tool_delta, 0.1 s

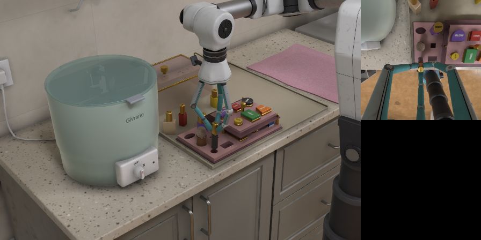R 66 774 1257, 0 100 0, 99 0 16, 12, tips 0 -12 199, 11 6 199, -11 7 199. Base. Camera 879, -2 51 86, 100 4 0

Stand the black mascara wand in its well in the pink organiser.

R500500503500500500488t500511496i482491492m517490493 B500500500
